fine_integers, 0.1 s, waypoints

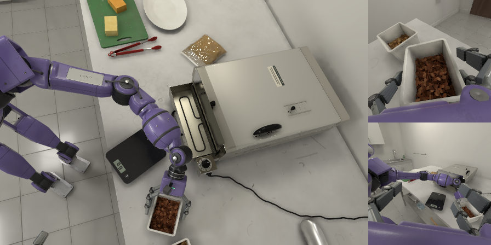R 488 -143 401, 0 99 -17, 98 -4 -22, 128. L 790 48 52, 21 -78 -59, -97 -25 0, 128. Camera 787 -14 1068, -11 40 -91, 88 47 10
48777,-14349,40148,-14421,-11544,-9682,12793,78991,4804,5159,18938,-14621,9694,12800

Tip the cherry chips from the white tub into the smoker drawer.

48784,-14348,40139,-14420,-11541,-9681,12796,79028,4817,5198,18877,-14677,9647,8799
